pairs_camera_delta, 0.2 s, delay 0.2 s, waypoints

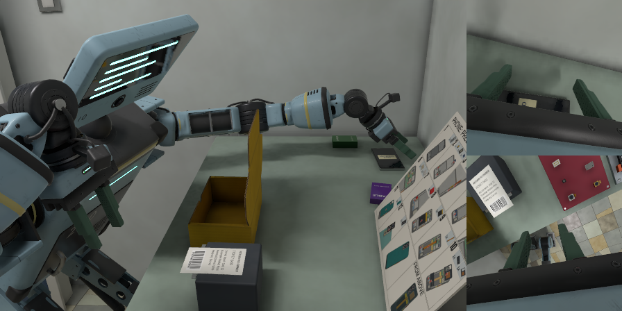R -200 116 660, 29 88 38, -40 47 -78, 44. L 519 -26 1272, 78 61 15, -15 40 -90, 98. Base. Camera 577, -6 -91 -41

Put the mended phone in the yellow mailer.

R: position x=+0 y=+1 z=+0 | L: position x=+0 y=+5 z=+13 rotation rx=+0.2 ry=+0.2 rz=+0.0 | base forward=+0 left=+0 turn_left=+0.0
